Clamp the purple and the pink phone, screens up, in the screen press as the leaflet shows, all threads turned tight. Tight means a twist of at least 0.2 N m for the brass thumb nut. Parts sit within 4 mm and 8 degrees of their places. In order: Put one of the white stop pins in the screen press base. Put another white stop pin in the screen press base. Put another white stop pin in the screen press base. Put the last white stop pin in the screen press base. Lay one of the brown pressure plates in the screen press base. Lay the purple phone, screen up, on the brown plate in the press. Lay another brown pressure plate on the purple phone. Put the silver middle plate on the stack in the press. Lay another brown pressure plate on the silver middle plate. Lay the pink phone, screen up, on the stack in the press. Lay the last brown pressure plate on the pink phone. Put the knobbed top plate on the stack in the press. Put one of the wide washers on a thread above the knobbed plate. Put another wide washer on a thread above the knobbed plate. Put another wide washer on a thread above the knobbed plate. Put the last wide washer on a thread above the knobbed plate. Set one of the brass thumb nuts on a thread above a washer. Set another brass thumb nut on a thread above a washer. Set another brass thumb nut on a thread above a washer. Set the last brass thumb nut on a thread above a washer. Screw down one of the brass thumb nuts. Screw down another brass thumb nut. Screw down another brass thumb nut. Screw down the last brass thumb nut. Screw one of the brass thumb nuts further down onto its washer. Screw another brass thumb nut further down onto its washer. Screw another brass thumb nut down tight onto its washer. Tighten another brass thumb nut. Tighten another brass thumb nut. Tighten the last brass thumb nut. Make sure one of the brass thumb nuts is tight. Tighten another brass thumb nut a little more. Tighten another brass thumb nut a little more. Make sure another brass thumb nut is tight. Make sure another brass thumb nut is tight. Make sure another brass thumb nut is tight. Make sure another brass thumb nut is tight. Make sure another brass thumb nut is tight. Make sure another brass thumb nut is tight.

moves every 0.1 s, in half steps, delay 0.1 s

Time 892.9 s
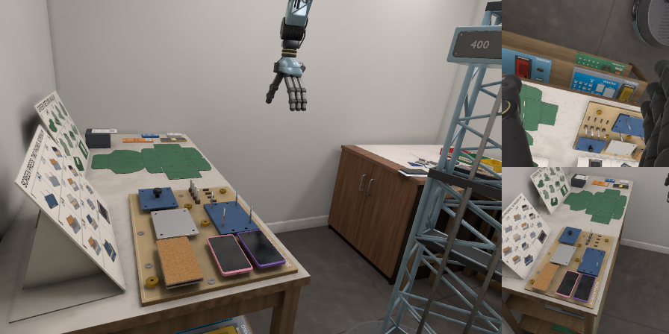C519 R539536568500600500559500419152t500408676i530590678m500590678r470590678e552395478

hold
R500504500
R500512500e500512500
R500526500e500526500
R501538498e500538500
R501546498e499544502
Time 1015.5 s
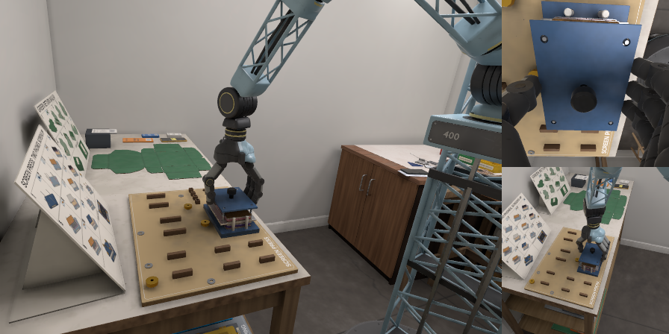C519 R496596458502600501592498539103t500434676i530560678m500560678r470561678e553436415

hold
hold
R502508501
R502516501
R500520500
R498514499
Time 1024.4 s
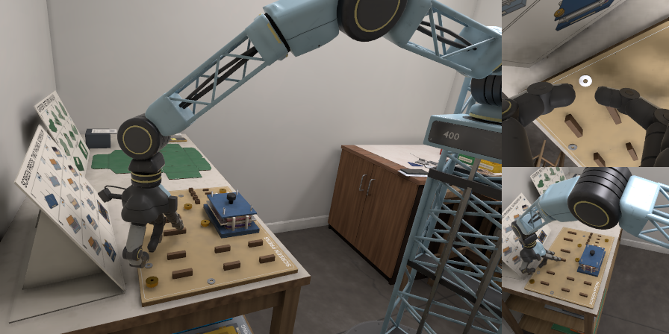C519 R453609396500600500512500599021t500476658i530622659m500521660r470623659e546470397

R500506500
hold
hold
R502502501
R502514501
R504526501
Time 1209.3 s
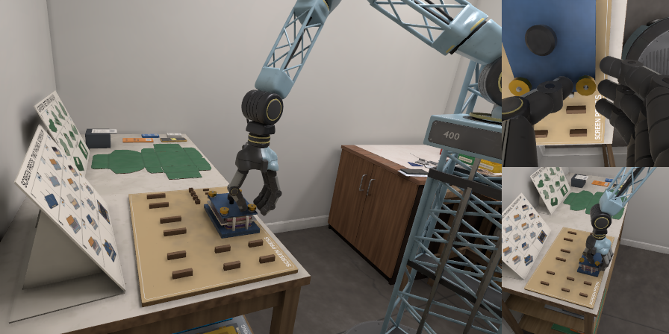C519 R512596448500600500595500531030t500472676i530525678m500526678r470526678e564431485

Rt500505500i500496500m500495500r500495500
Ri500492500m500495500r500494500
Rt500505500i500496500m500495500r500494500
Rt500505500i500496500m500499500r500494500
Rt500501500i500499500r500499500
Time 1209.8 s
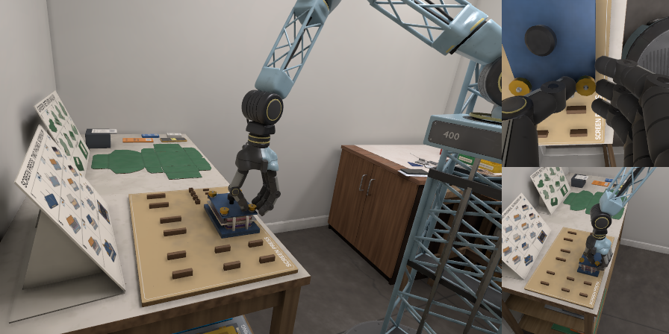C519 R512596448500600500595500531022t500477676i530520678m500522678r470519678e564431485

Rt500505498i500498500m500496499r500498499
Rt500510496i500496499m500493498r500496498
R500500500500502500500t500515494i500493498m500490497r500493497
R500500500500522500500
R502500501500546500500t500514495m500489497r500496499
R503500500500572500500i500497499m500488496
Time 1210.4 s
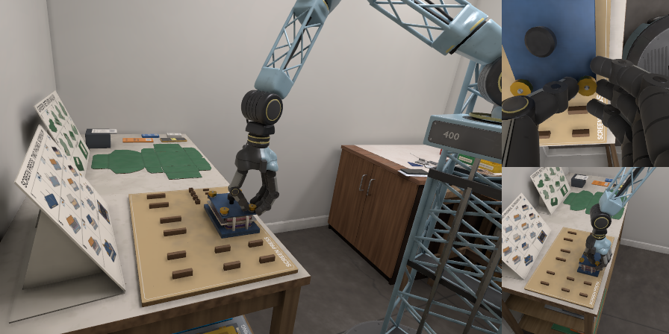C519 R511596448500600500598500520019t500480675i530513676m500522678r470512676e564430483

R503498500500590500500r500498500
R504498501500602500500
R503500500500608500500
R503500500500610500500
R504500498500614500500
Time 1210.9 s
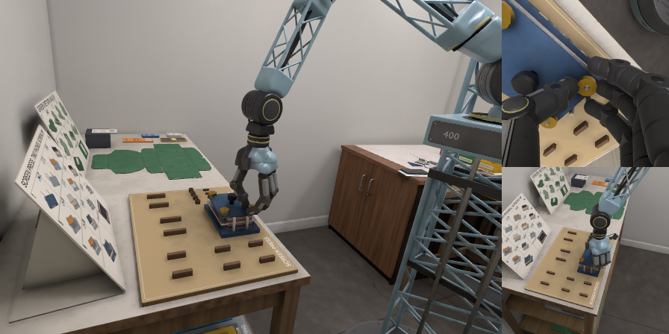C519 R511596448500600500578500438018t500480675i530511675m500522678r470510675e562425470

R503500497500616500500
R503500497500616500500
R503500497500616500500
R501500496500616500500
R501500496500616500500
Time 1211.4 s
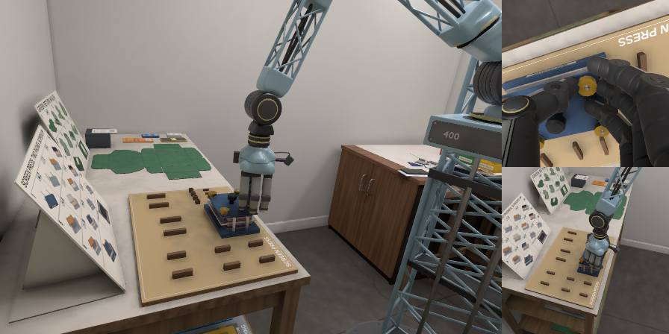C519 R512596449500600499484499401018t500480675i530511675m500522678r470510675e560422455

R500500494500616500500
R498500496500616500500
R498500496500616500500
R498500496500616500500
R495500496500616500500
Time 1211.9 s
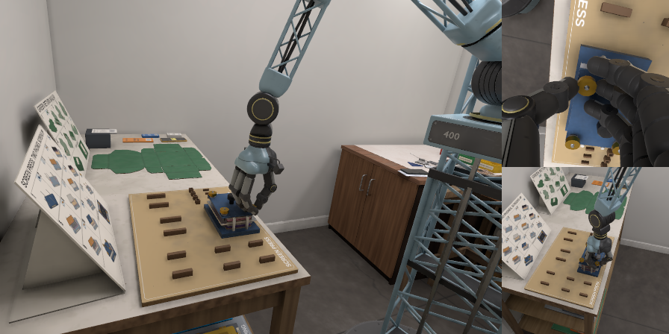C519 R512596448500600499406499466018t500480675i530511675m500522678r470510675e560422441

R495500496500616500500
R497500497500618500500
R496500499500618500500
R496500499500616500500
R496500499500614500500
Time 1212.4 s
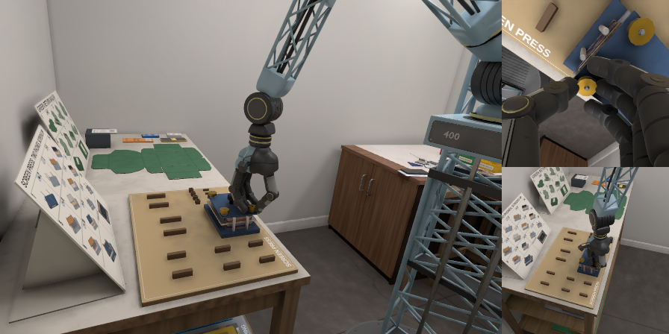C519 R512596448500600500426500567018t500480675i530511675m500522678r470510675e559424426

R496500499500612500500
R497500500500610500500e499522431
R496500502500606500500
R496500502500602500500
R499500502500600500500t500512495r500501500
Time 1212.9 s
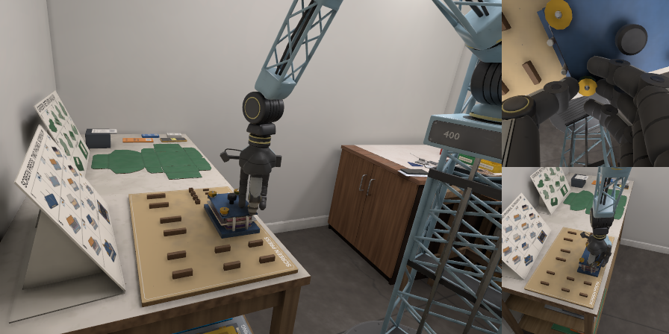C519 R512596448500600500517500599018t500480675i530511675m500522678r470510675e559429409

R499500502500598500500
R499500502500596500500
R500500503500594500500
R500500503500592500500
R502500501500590500500
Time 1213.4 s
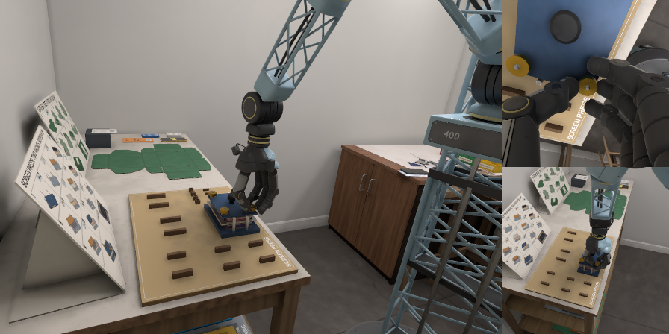C519 R511596448500600500587500549019t500480675i530511675m500522678r470510676e559435396

R502500501500588500500t500513495m500486496r500499500
R502500501500588500500e504528459
R503500500500588500500
R503500500500586500500
R504500498500576500500
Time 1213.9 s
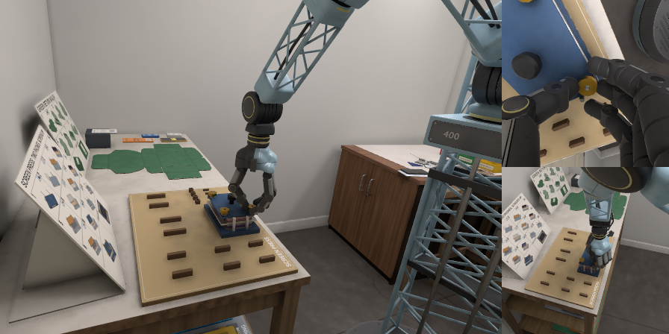C519 R511596448500600500597500477019t500480675i530511675m500523679r470510675e560441388

R503502500500562500500t500512496
R503500497500536500500
R503500497t500511496m500485495
Rm500486495r500501500
Ri500501500
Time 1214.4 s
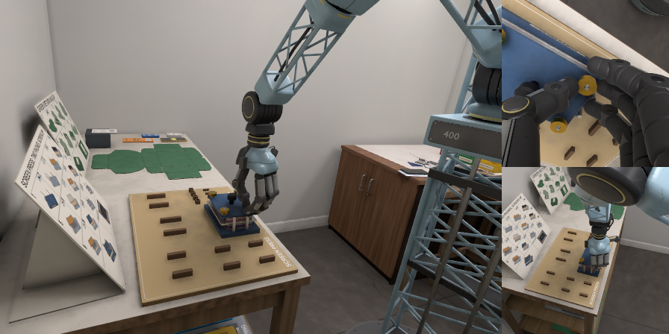C519 R511596448500600500578500437020t500480676i530511675m500523679r470510675e561444384

Rt500508497m500490496
Rt500503499i500501500m500496499r500499500
R503498497t500499500m500501500r500499500
Rr500501500
Rt500499500i500501500m500502500
Ri500502500m500502500r500502500
Rt500498499i500504500m500504500r500504500
Rt500494499i500510501m500506499r500510501
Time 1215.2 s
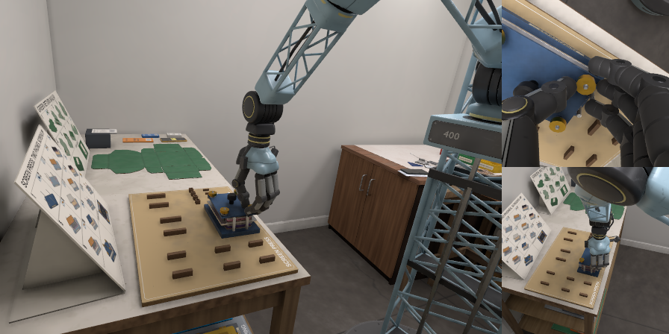C519 R512596448500600500578500437025t500477676i530512675m500525679r470511675e561444384

Rt500491499i500512502m500505499r500514502
Rt500493500i500511502m500502499r500512502
R502488501t500497500m500499499r500508501
R502470501i500504501m500498500r500504501
R500458500e516478490
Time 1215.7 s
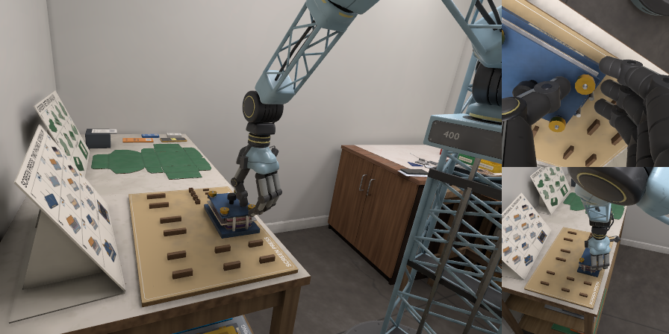C519 R512595448500600500578500438036t500469675i530526677m500529678r470526677e562442384

R500458500t500501500
R498470499r500501500
Ri500501500
hold
hold
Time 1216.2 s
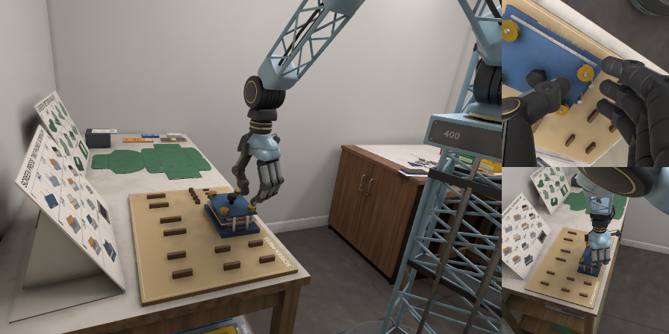C519 R512587448500600500578500437035t500470675i530527678m500528678r470527678e565438383

hold
Rt500496502i500507502m500504501r500507502
Rt500484505i500527505m500520505r500527505
Rt500462506i500562499m500542504r500562499
Rt500447501i500576487m500549500r500576487
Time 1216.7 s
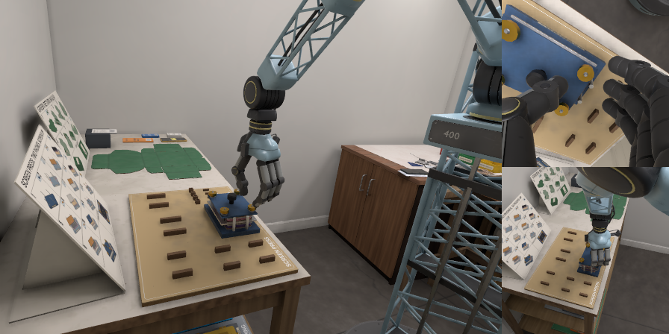C519 R512587448500600500578500437067t500457680i530554683m500547683r470554683e564438383

Rt500454497i500568476m500544495r500568476
hold
Rt500484495i500520485r500520485
Rt500490496
Rt500495498
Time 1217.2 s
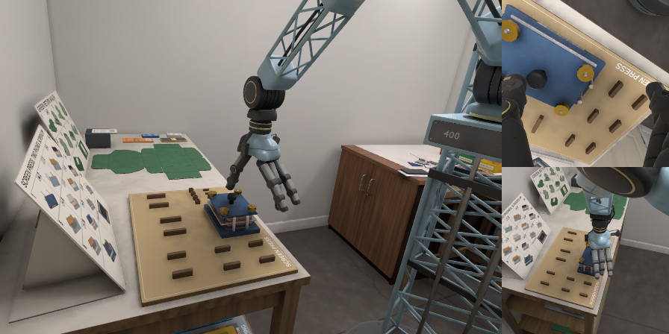C519 R512587448500600500578500437152t500412678i530622659m500590678r470622659e564438383

R500494500500494500500t500501499m500497500
R502486501500486500500t500506500m500493500
R502486501500474500500t500509500m500490500
R500494500500460500500t500510499m500490499
R498500499500446500500t500510499m500490499
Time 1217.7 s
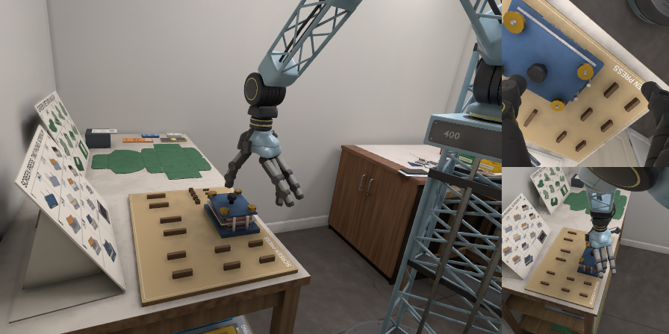C519 R512585448500600500589500454139t500417676i530625657m500579679r470624657e565435385

R500502500500432500500t500508499m500490499
R500502500500426500500t500507500m500489500e498482527
R502502501500424500500t500506500m500489500
R500502500500424500500t500507500m500489500
R500500500500422500500t500507500m500489500
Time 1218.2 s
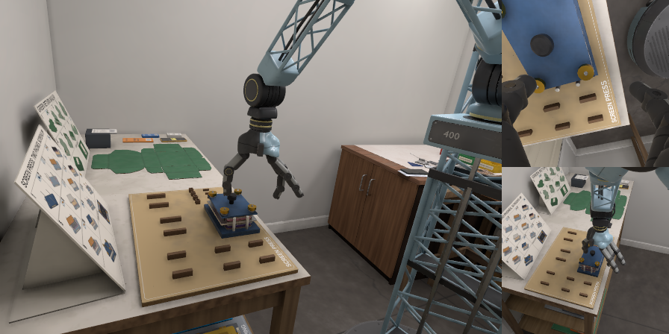C519 R512586448500600500599500513114t500427676i530625657m500565678r470624657e565431391

R500500500500422500500t500508500m500489500
R500502500500424500500t500508499m500488500
R500502500500424500500t500509500m500488498
R501502498500424500500t500509500m500488492
R500500500500424500500t500509500m500488487
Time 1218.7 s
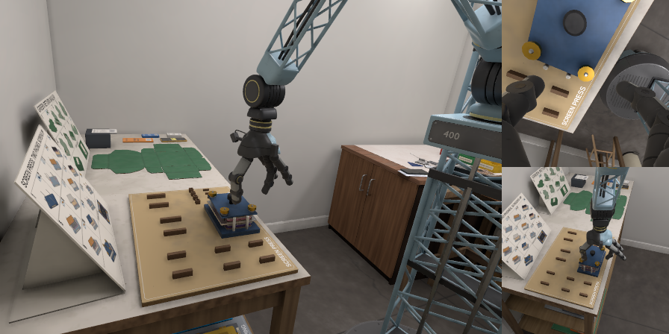C519 R512586448500600500560500580083t500439676i530625657m500545675r470624657e564424403

R502500501500424500500t500510500m500489485e500484537
R502502501500424500500t500509500m500490490
R500502500500424500500t500509497m500490495
R500502500498424499500t500510491m500497498
R500502500498424499500t500511487m500497499
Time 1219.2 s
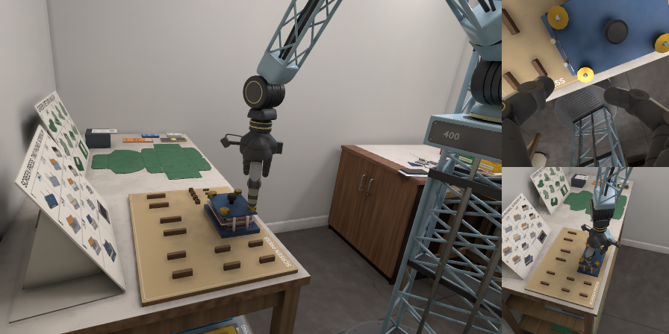C519 R512587448500600500491500600053t500453673i530625657m500529661r470624657e564420414

R501502498500424500500t500511484m500498499
R501500498499422502500t500511489
R502500501499424502500t500509494m500498500
R500502503500424500500t500505500
R500502500500424500500t500497505i500498502m500495499r500498502
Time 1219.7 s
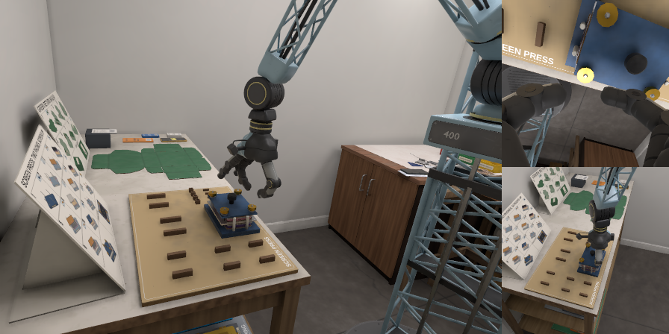C519 R512587448500600500427500569036t500468657i530625657m500527660r470624657e564417426

R500502497500424500500t500494502i500501500m500499500r500501500
R502500501500424500500t500499499
R502502501500424500500t500502497
R500502500500424500500t500503498
R500502500498424499500m500501500
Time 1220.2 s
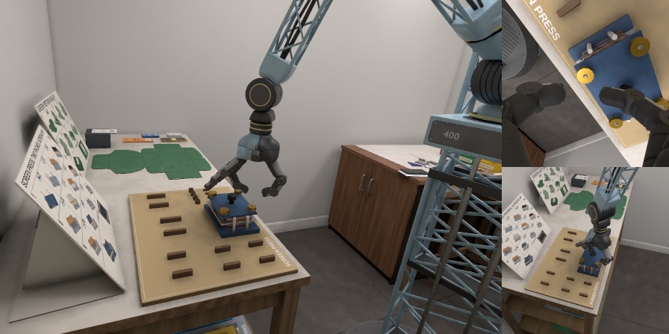C519 R512588448500600500400500503036t500466658i530625656m500526660r470625656e564416436

R500502500498424499500t500504500
R502502501500424500500t500505499i500497502m500496499r500498501
R502502501500424500500t500507498i500493506m500491497r500494505
R500502500500424500500t500501500i500500499m500500501r500500499
R500502500500424500500t500500501i500502498m500504501r500502498
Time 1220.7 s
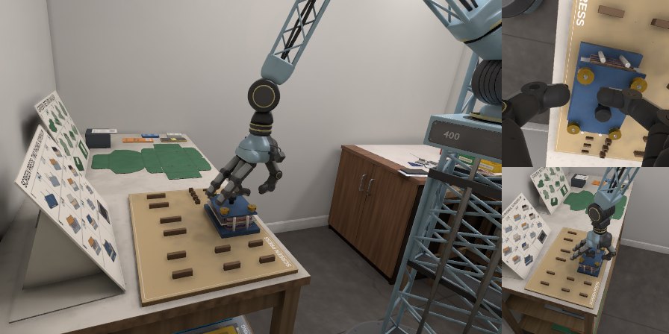C519 R512588448500600500423500436026t500472657i530621660m500521658r470622659e564416447

R500502500500424500500t500499501
R501502498500424500500
R500502500500424500500
R500502500500424500500
R500502500498426499500
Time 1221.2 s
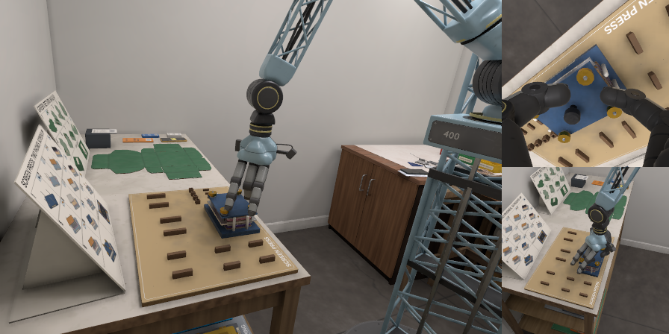C519 R512589448500600500486500401033t500471658i530624657m500527660r470624657e565417457

R500508500498434499500
R502518501499446502500
R501528498499464502500
R501532498500482500500
R500524500
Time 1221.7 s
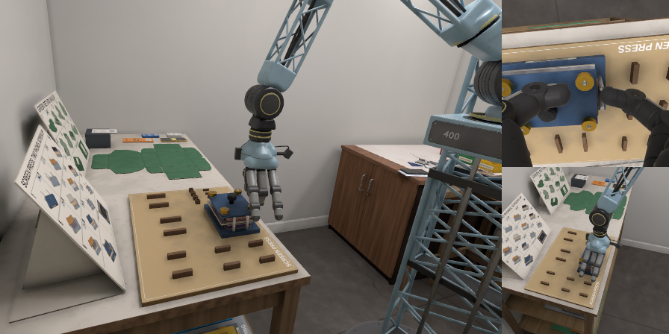C519 R512594448500600500529500404033t500471658i530624657m500527660r470624657e562422463

hold
hold
R500500500
R500512500
R500524500
